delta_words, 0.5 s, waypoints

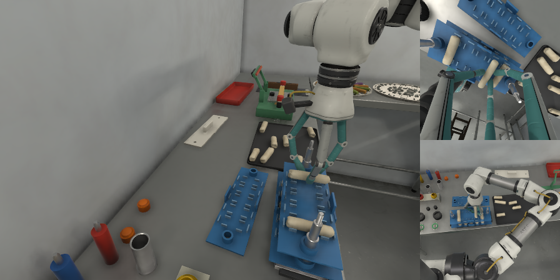R 215 313 366, 1 100 0, 33 0 94, 21, tips 0 -20 199, 13 9 198, -12 8 198. Base. Camera 414, -1 52 86, 100 2 0

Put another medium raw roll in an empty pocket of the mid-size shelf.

R down 14 tipaway 0 close 15t500503499i498498499m502497499 B500500500
